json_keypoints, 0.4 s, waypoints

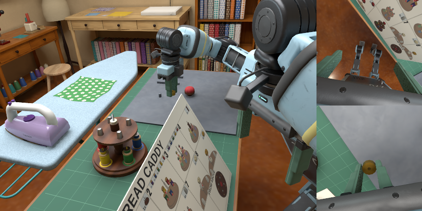R 310 -507 130, 0 -1 -100, -81 -59 1, 27. L 362 53 299, 0 0 -100, 0 -100 0, 110. Base. Camera 618 301 592, -25 -82 -52, -94 33 -7
{"right": {"points": [309.7, -506.4, 250.4, 328.8, -493.5, 130.2, 290.6, -521.3, 130.5]}, "left": {"points": [361.7, 53.3, 419.1, 361.9, -11.7, 299.1, 361.8, 118.3, 299.1]}, "base": [0.0, 0.0, 0.000]}

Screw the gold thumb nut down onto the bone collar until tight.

{"right": {"points": [431.8, -442.2, 302.5, 444.4, -425.8, 182.3, 419.6, -460.5, 182.6]}, "left": {"points": [361.9, 53.5, 419.0, 362.0, -11.6, 299.1, 361.8, 118.4, 299.0]}, "base": [-0.1, 0.0, 0.000]}
